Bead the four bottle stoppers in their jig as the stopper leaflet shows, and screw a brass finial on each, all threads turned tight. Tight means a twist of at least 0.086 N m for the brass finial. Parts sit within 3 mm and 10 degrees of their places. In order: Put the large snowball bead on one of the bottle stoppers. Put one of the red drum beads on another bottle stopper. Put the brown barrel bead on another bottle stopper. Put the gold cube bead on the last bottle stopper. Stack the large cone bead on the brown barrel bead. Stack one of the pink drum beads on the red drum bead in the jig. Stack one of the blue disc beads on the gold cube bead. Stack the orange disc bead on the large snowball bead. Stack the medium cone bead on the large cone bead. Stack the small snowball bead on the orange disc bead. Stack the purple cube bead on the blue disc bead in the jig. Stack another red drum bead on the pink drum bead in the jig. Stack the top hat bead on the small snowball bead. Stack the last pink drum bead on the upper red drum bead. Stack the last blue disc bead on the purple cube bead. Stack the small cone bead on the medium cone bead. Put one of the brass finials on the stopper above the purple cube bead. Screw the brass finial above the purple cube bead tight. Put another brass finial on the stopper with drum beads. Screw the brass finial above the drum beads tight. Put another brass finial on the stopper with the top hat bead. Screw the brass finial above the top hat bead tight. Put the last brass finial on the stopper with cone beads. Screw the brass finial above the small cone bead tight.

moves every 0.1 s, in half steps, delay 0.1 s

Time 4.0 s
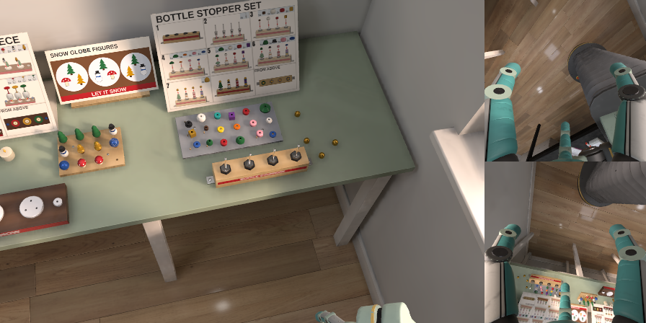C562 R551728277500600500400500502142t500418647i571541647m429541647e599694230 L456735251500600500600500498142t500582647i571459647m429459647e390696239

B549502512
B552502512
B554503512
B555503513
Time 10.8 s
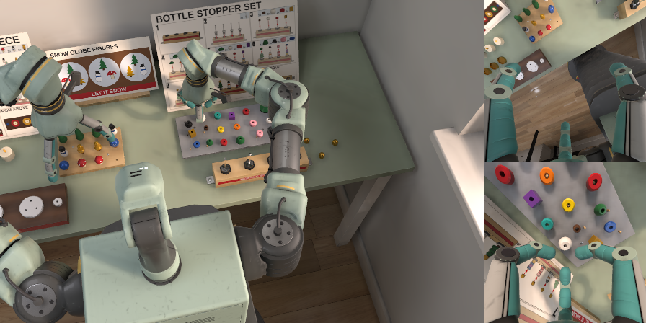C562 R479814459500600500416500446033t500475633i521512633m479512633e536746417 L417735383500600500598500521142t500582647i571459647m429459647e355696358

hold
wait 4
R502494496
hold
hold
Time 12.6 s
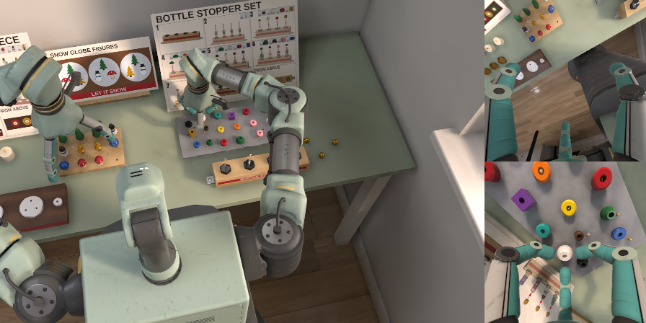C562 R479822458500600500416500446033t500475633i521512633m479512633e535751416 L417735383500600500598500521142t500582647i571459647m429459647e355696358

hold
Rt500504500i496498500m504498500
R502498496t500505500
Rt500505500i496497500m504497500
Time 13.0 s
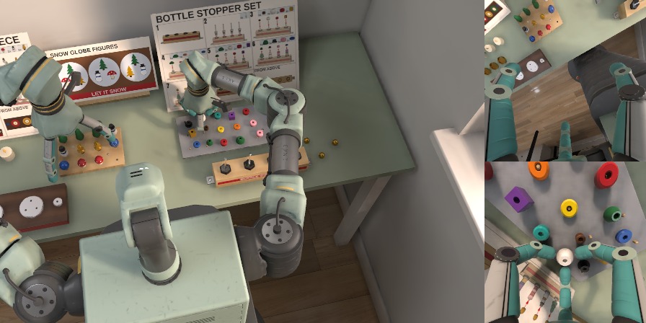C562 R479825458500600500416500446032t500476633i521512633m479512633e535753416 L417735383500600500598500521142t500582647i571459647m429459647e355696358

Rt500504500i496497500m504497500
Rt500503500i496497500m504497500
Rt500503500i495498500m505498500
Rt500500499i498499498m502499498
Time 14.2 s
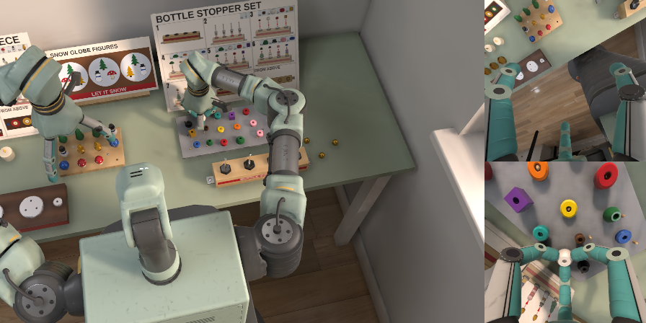C562 R479825458500600500416500446020t500481632i516509632m484508632e535753416 L417735383500600500598500521142t500582647i571459647m429459647e355696358

R516450479
R534430457
R556420431
R570420410498500500500
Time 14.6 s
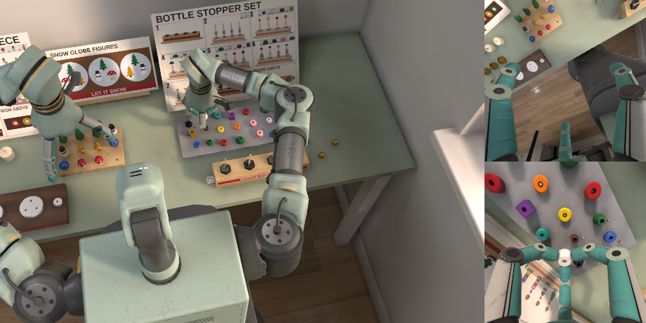C562 R482817455500600501416501446020t500481632i516509632m484508632e539749416 L417735383500600500598500521142t500582647i571459647m429459647e355696358

R579426397
R583428392
R583430390
R585430390
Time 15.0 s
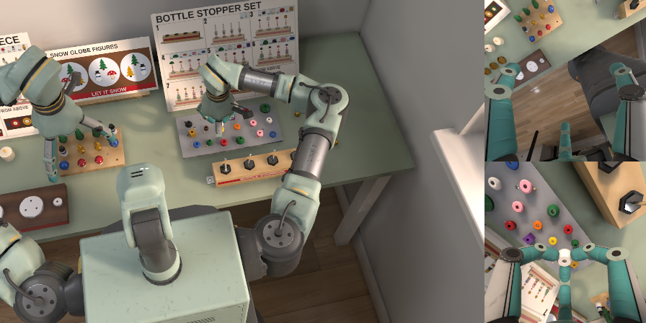C562 R495805439500600501416500446020t500481632i516509632m484508632e557742412 L417735383500600500598500521142t500582647i571459647m429459647e355696358

R585430390
R583432392
R574438403
R561450418
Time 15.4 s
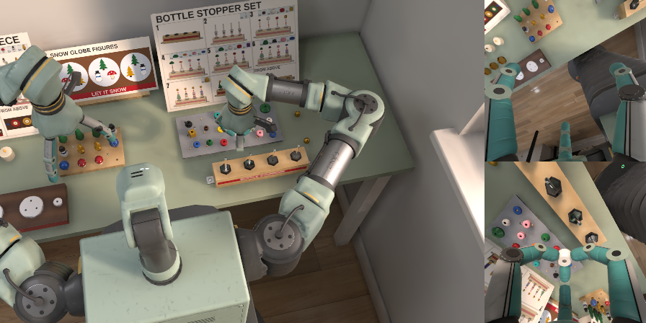C562 R508794422500600501416500446020t500481632i516508632m484508632e574736403 L417735383500600500598500521142t500582647i571459647m429459647e355696358

R540466446
hold
R505492490
hold
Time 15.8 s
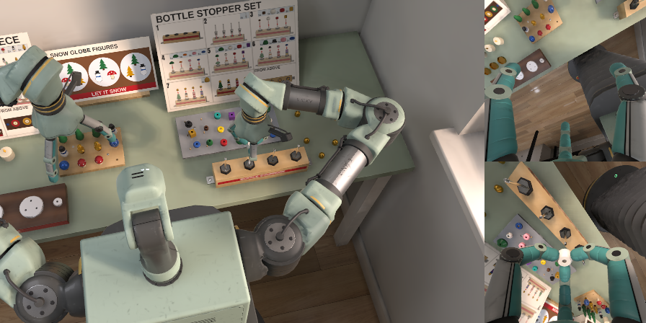C562 R515789414500600500416500446020t500481632i516508632m484508632e583734397 L417735383500600500598500521142t500582647i571459647m429459647e355696358

hold
hold
hold
hold
hold
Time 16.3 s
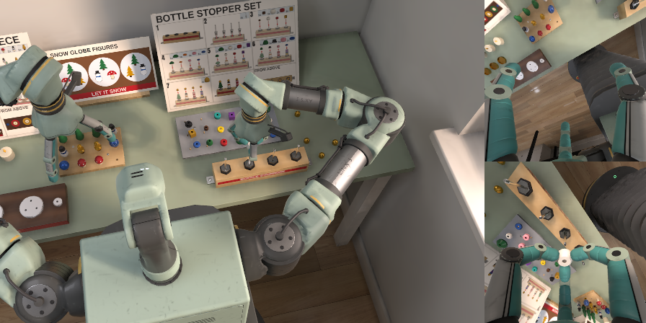C562 R515789414500600500416500446020t500481632i516508632m484508632e583733397 L417735383500600500598500521142t500582647i571459647m429459647e355696358

hold
hold
hold
R498498496
Ri494495496
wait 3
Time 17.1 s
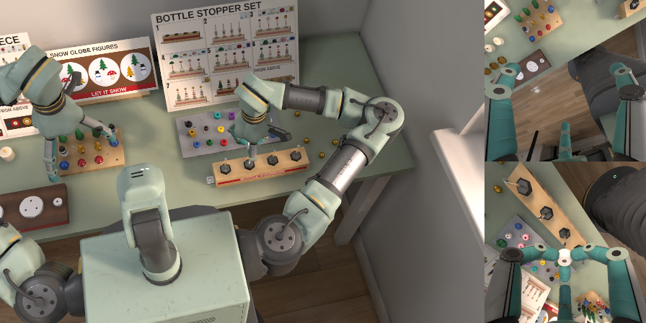C562 R515789414500600500416500446020t500481632i516508632m484508632e583733397 L417735383500600500598500521142t500582647i571459647m429459647e355696358

hold
hold
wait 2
R500508498
R500518498m506496496
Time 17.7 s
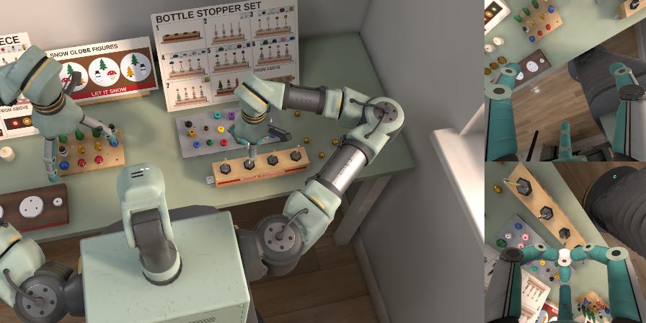C562 R515789414500600500416500446020t500481632i516508632m485509632e583733397 L417735383500600500598500521142t500582647i571459647m429459647e355696358

R500528498
R500532498
R500532498
R500528498
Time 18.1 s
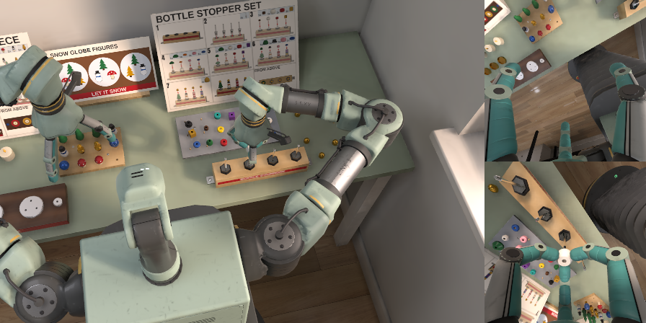C562 R515794414500600499416500446020t500481632i515508632m484508632e583736397 L417735383500600500598500521142t500582647i571459647m429459647e355696358

R500518498
hold
hold
hold
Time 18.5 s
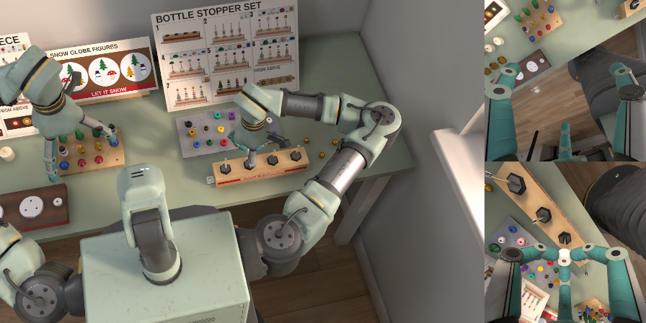C562 R515797414500600499416500446020t500481632i515508632m484508632e583738397 L417735383500600500598500521142t500582647i571459647m429459647e355696358

hold
R498518498
R498538498
R500560498
R500568498
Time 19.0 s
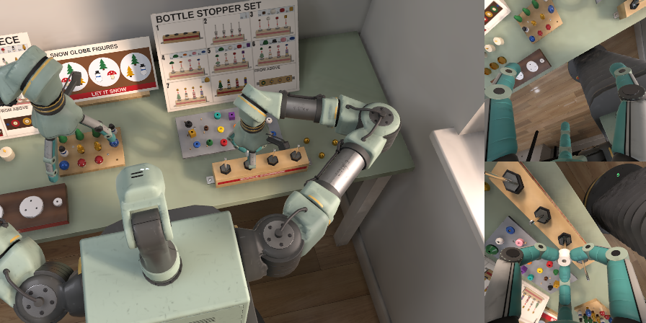C562 R515801414500600499416500446020t500481632i515508632m484508632e583739397 L417735383500600500598500521142t500582647i571459647m429459647e355696358

R500560498
R500544496t500504498i496497497m504496497
R500524496t500501499i498499499m502499499
Rt500499500i501500500m499501500
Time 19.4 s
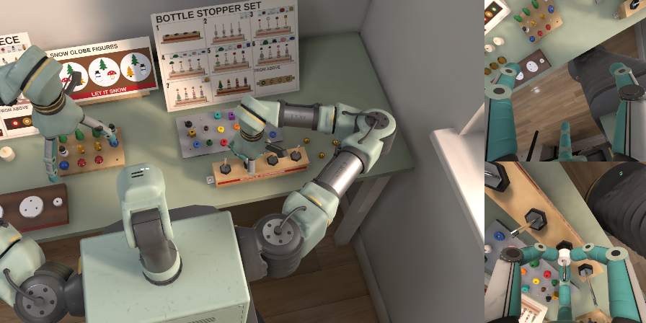C562 R515810414500600499416500446020t500481632i515508632m484508632e582745397 L417735383500600500598500521142t500582647i571459647m429459647e355696358

R500502498t500498500i502501500m498501500
Rt500496500i503502500m497502500
Rt500497500i504502500m497502500
Ri503502500
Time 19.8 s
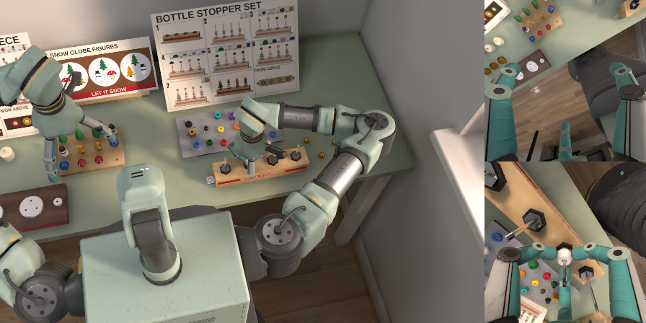C562 R515811414500600500416500446025t500478632i518509632m482509632e582746397 L417735383500600500598500521142t500582647i571459647m429459647e355696358

Ri502502500
Rm499501500
hold
Rm500501500
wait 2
R500478498
R500458498
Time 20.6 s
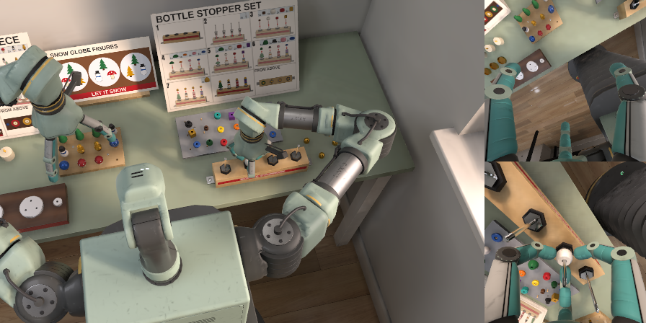C562 R515811414500600500416500446030t500477633i520511632m480512632e582746397 L417735383500600500598500521142t500582647i571459647m429459647e355696358

R500432498
R496422502
R482432520t500503499i497499499m503498499
R464458543t500502500i498499500m501499500
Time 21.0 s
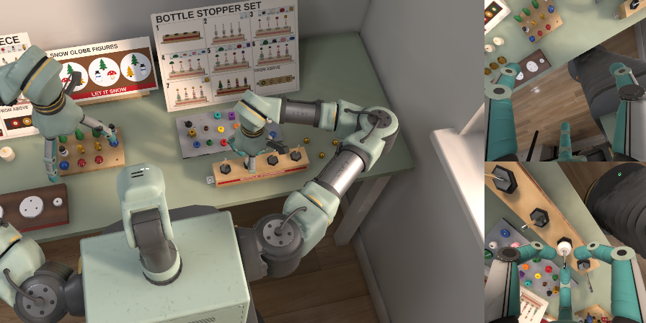C562 R515803414500600500416500446030t500477633i520511632m480512632e583742397 L417735383500600500598500521142t500582647i571459647m429459647e355696358

R446502569t500502499i497499499m502499499
R435542584t500499500i500501500m500500501
R431572588t500501499i498499499m503499499
R433584584502500500500t500503499i496497498m505497498
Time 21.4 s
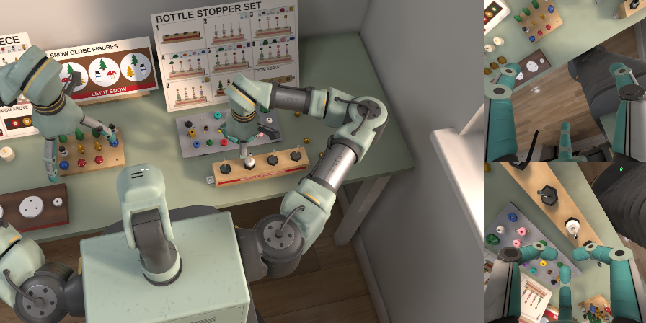C562 R508801423500600499416500446026t500479632i518510632m482510632e575740403 L417735383500600500598500521142t500582647i571459647m429459647e355696358

R444584569t500500501i501500501m499500500
R458576550
R476552528
Rm499501501
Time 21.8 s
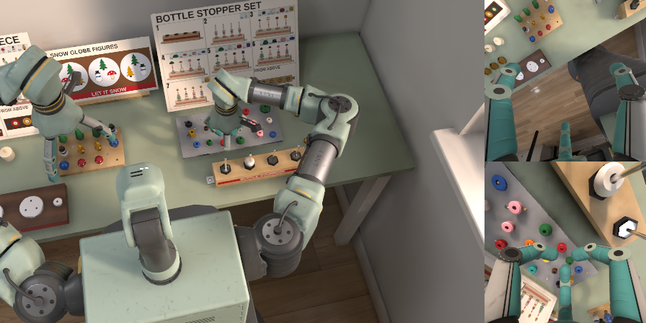C562 R498814435500600499416500446024t500479632i517510632m483510632e563748409 L417735383500600500598500521142t500582647i571459647m429459647e355696358

hold
hold
hold
hold
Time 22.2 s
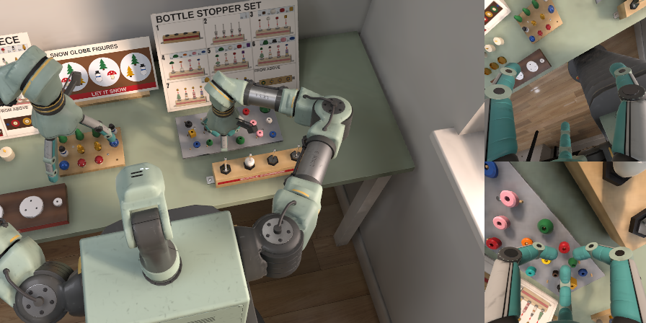C562 R497818437500600500416500446026t500479633i518510632m482511633e561750409 L417735383500600500598500521142t500582647i571459647m429459647e355696358

hold
R500512500
R500526500
R500536500
R500536500
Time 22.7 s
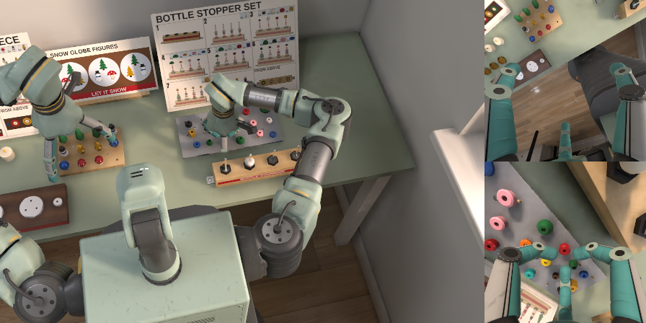C562 R497821437500600500416500446026t500479633i518510632m482511633e561751409 L417735383500600500598500521142t500582647i571459647m429459647e355696358

R500524498
R500512498
hold
Rt500505500i496498500m504498500
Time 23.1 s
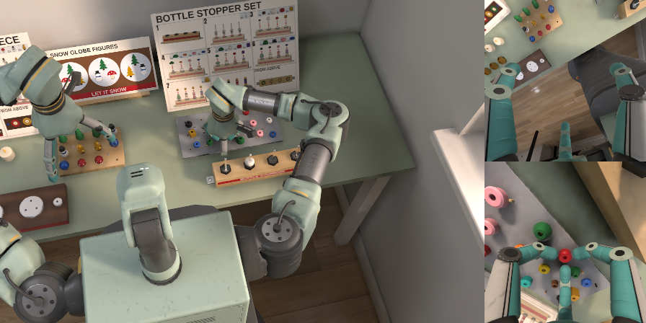C562 R497825438500600500416500446026t500479633i518510632m482511633e560754409 L417735383500600500598500521142t500582647i571459647m429459647e355696358

hold
Rt500505500i496498500m504497500
Rt500504500i496498500m504497500
Rt500504500i496498500m504497500
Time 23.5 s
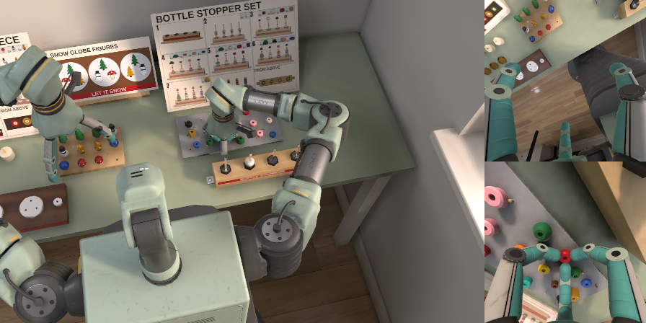C562 R497825438500600500416500446016t500484633i515508633m486508633e560754409 L417735383500600500598500521142t500582647i571459647m429459647e355696358

Rt500499500i499500500m501500500
Rt500501498i497498497m503498497
Rt500502497i495497496m505497496
Rt500503498
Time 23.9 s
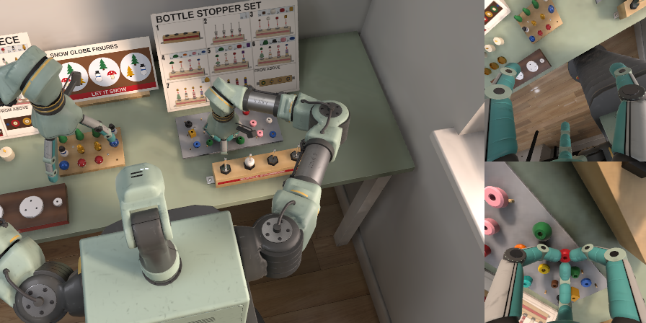C562 R497825438500600500416500446014t500484632i514508633m487507633e560754409 L417735383500600500598500521142t500582647i571459647m429459647e355696358

Rt500504498
Ri494497496m506497496
Rt500505497i493496495
Rm507497495
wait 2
R500488498
R502474498
R509440493
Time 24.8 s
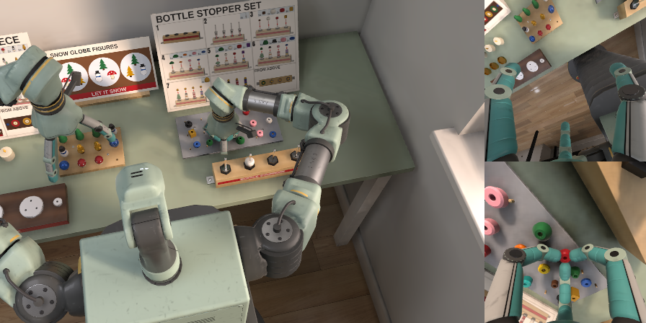C562 R497824438500600500416500446014t500484632i513508633m487507632e560754409 L417735383500600500598500521142t500582647i571459647m429459647e355696358

R523412484
R546394470
R570392456
R592404444
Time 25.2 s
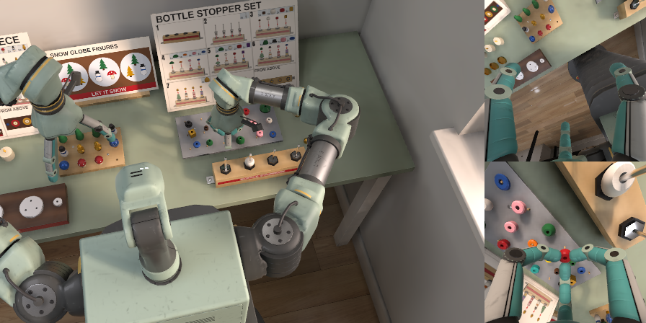C562 R501811435500600500416500446014t500484632i513508632m487507632e564748408 L417735383500600500598500521142t500582647i571459647m429459647e355696358

R605416437
R613428432
R614434430
R603444437
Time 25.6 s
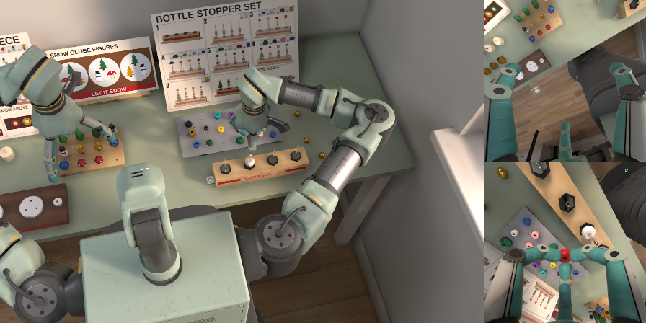C562 R518798426500600501416500446014t500484632i513508632m487507632e580739399 L417735383500600500598500521142t500582647i571459647m429459647e355696358

R584454447
R553470465
hold
hold
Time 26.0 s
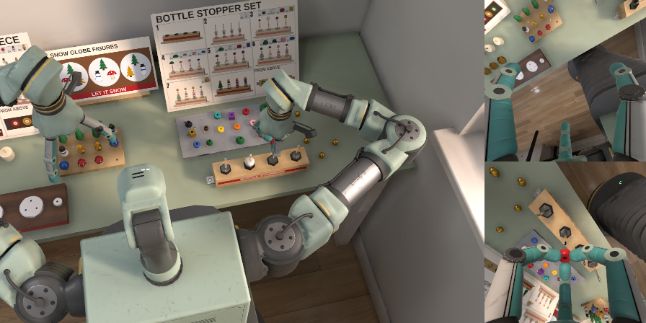C562 R531791418500600500416500446014t500484632i513508632m487507632e593735387 L417735383500600500598500521142t500582647i571459647m429459647e355696358

hold
hold
hold
R500496496
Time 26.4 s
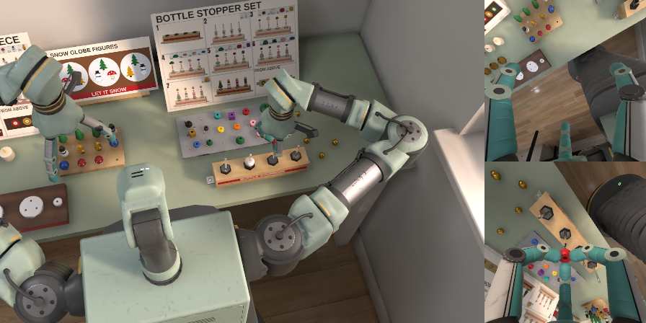C562 R531791418500600500416500446014t500484632i513508632m487507632e594735386 L417735383500600500598500521142t500582647i571459647m429459647e355696358

hold
hold
hold
R500514498
R500528498
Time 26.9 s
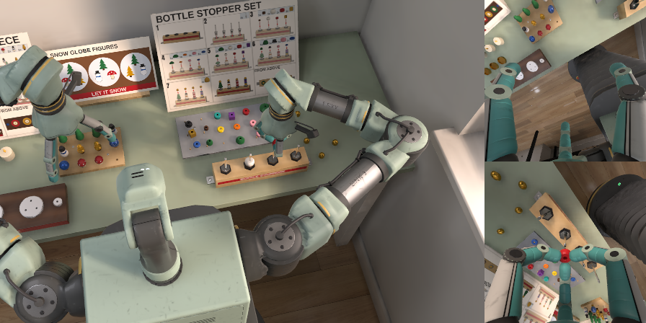C562 R531791418500600500416500446014t500484632i513508632m487507632e594735386 L417735383500600500598500521142t500582647i571459647m429459647e355696358

R500534498
R498528498
R498518498
R498514498
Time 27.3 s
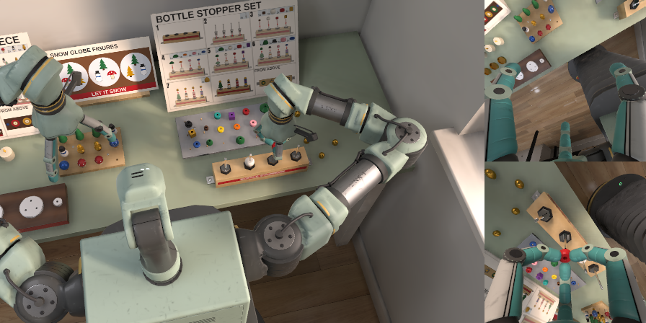C562 R532796418500600500416500446014t500484632i513508632m487507632e594737386 L417735383500600500598500521142t500582647i571459647m429459647e355696358

R500526498e498508502
R500542496e498512502
R500560496
R500566496
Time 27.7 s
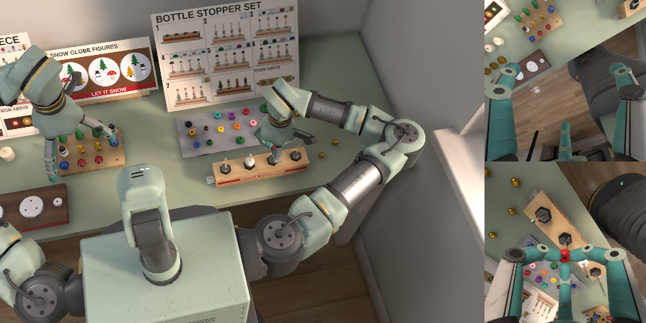C562 R532800418500600500416500446014t500484632i513508632m487507632e594738386 L417735383500600500598500521142t500582647i571459647m429459647e355696358

R500560498
R500544498t500504498i495496497m505498497
R498526498t500501499i498499499m502499499
Rt500499500i501500500m499500500
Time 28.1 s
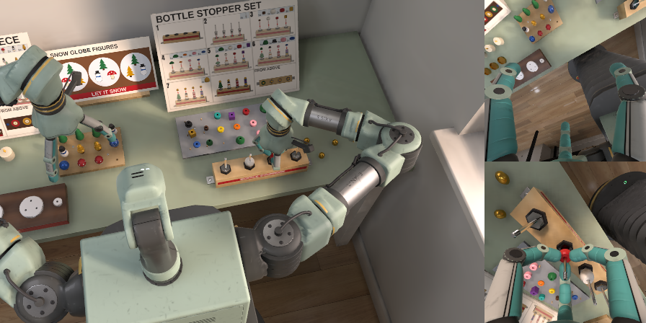C562 R532810418500600500416500446014t500484632i513508633m487507632e594742386 L417735383500600500598500521142t500582647i571459647m429459647e355696358

Rt500498500i502501500m498501500
Rt500496500i503502500m497502500
Ri503502500m496502500
Rm497502500
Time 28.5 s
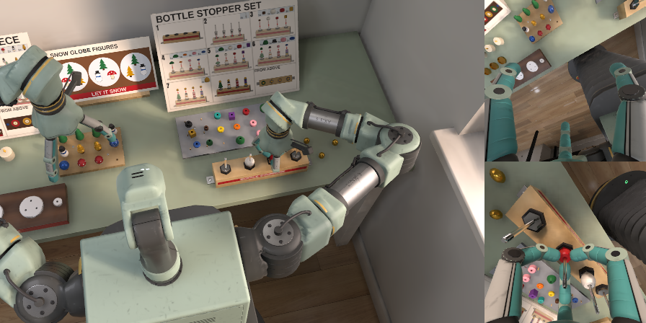C562 R531812418500600500416500446018t500482632i515509633m486508632e593743386 L417735383500600500598500521142t500582647i571459647m429459647e355696358

hold
hold
hold
R500476498
R500456498
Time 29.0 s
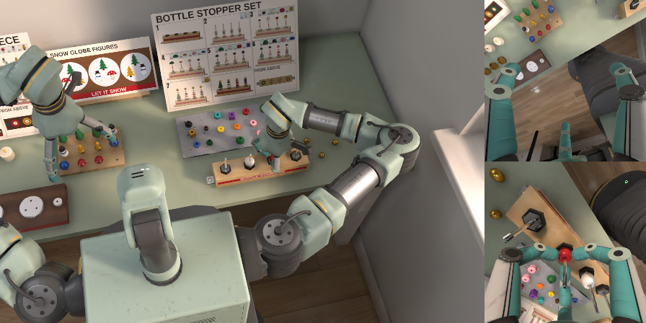C562 R531812418500600500416500446023t500480632i517510633m483510632e593743386 L417735383500600500598500521142t500582647i571459647m429459647e355696358

R500432498
R496420500t500501500
R477424512t500503499i497498498m503499498
R456440526500498500500t500502500i498499500m502499500
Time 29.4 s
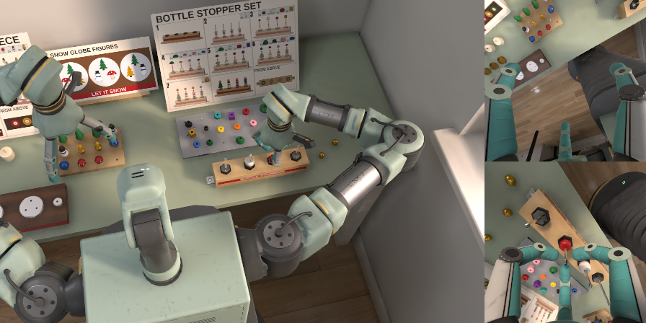C562 R531802418500600500416500446023t500481632i517510633m483510632e594740386 L417735383500600500598500521142t500582647i571459647m429459647e355696358

R433470542500490500500t500501499i498499499m502499499
R424500551500482500500t500503499i496498498m504498498
R418524553500474500500t500500501i499500500m501500500
R416538553500470500500t500501500i497498499m502499499
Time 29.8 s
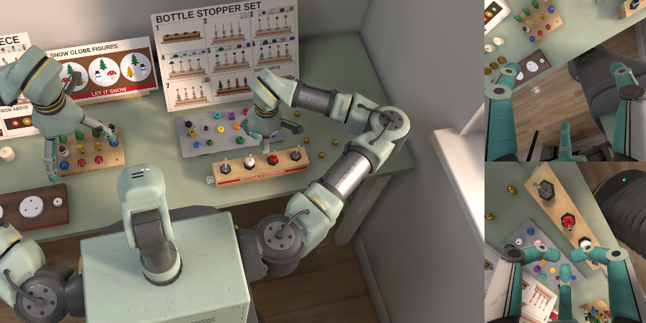C562 R521798425500600500419500441016t500484631i513508631m486508631e587737393 L417735383500600500598500521142t500582647i571459647m429459647e355696358

R413544558502470500500t500499501i502501502m498501502
R407548560502472500500
R401552565502474500500t500499501
R399554565500474500500
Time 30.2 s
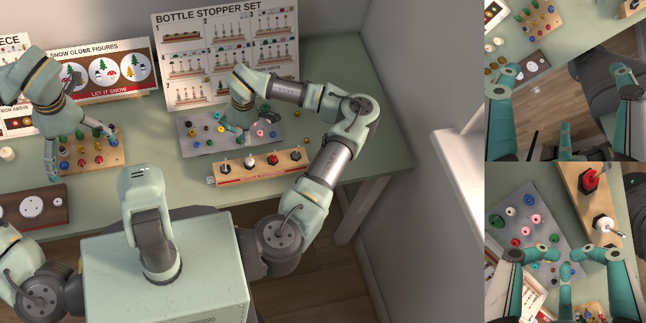C562 R507805434500600500430500429018t500483632i514508632m485509632e573741404 L417735383500600500598500521142t500582647i571459647m429459647e355696358

R399556567500474500500
R403554565502474500500
R414546556502476502500
R430536544502482502500
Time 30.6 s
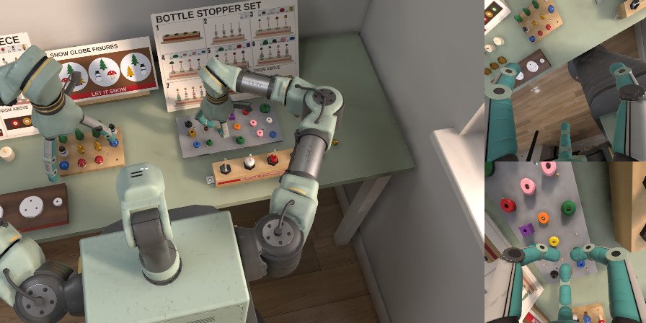C562 R491814445501600499441500419019t500483633i515509633m485509632e555745412 L417735383500600500598500521142t500582647i571459647m429459647e355696358

R456522528502488502500
R477510514
hold
hold
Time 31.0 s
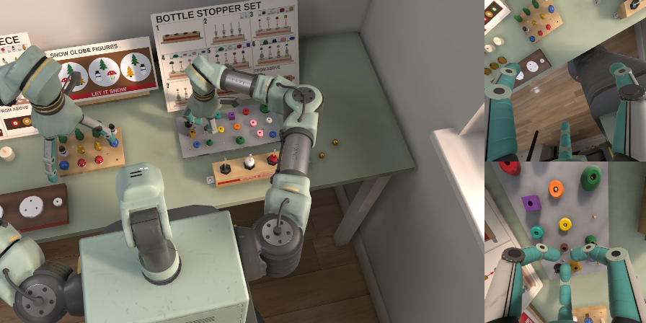C562 R483819450500600500447500415019t500483633i515509633m485509632e544748415 L417735383500600500598500521142t500582647i571459647m429459647e355696358

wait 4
R502496498
hold
hold
R502512500
R502528500
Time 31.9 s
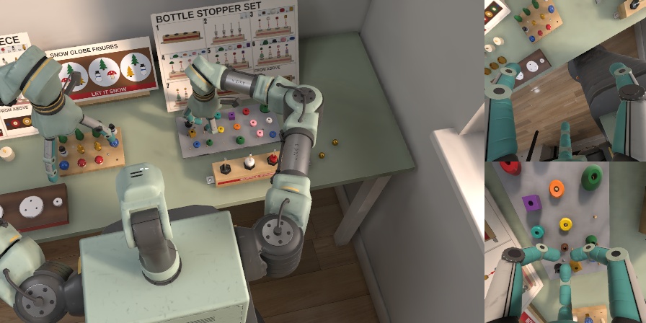C562 R483819450500600500447500415019t500483633i515509633m485509632e544748415 L417735383500600500598500521142t500582647i571459647m429459647e355696358

R502538500
R502536498
R500524498
hold
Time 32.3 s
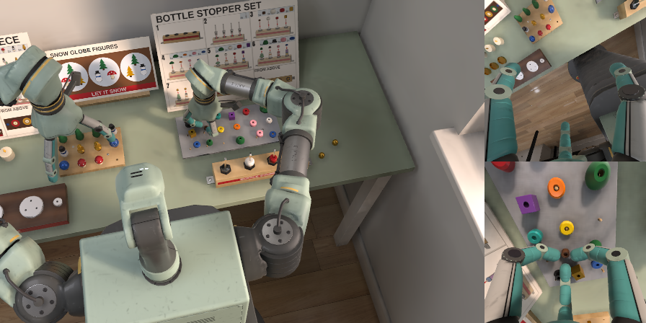C562 R484824450500600500447500415019t500483633i515509633m485509632e544751415 L417735383500600500598500521142t500582647i571459647m429459647e355696358

R500502498
Rt500505500i496498500m503498500
Ri496497500m504498500
Rt500505500i496497500m504498500
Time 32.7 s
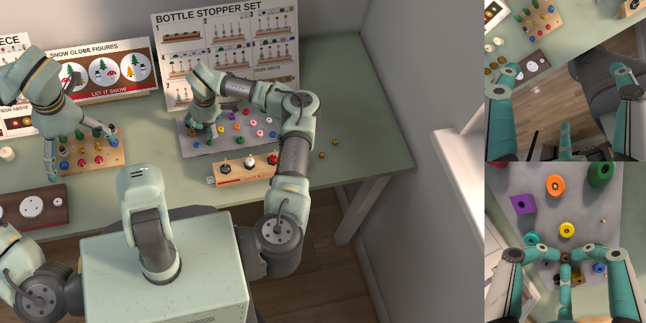C562 R484826450500600500447500415017t500484633i514508633m485509633e543753415 L417735383500600500598500521142t500582647i571459647m429459647e355696358

Rt500505500i495497500m504497500
Rt500504500i495498500m504497500
Rt500500499i498499499m502499499
Rt500502497i495497495m504498496
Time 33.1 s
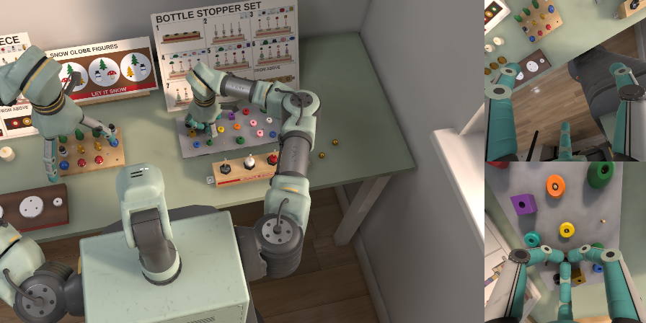C562 R484825450500600500447500415008t500489634i510506634m489507634e544752415 L417735383500600500598500521142t500582647i571459647m429459647e355696358

Rm505498495
Rt500503498
Ri494497496m506497496
Rt500504498
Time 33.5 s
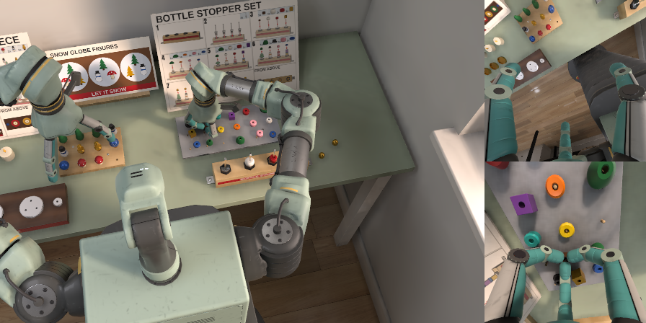C562 R484825450500600500447500415008t500489632i510506633m489506632e544752415 L417735383500600500598500521142t500582647i571459647m429459647e355696358

Rt500504497i493496495m507496495
hold
hold
R500488498
R501474494
